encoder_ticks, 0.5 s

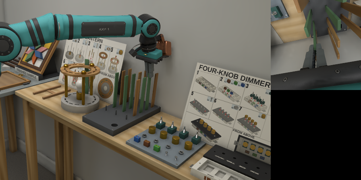R joints 38 23 66 6 79 -28, 765 -514 199, 22 -4 -98, 17 98 0, 5. Camera -409 -1043 619, 83 42 -36, 47 -88 7
2477,2312,2798,2117,2951,1727,5

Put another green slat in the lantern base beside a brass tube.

2478,2359,2567,2119,3135,1739,0
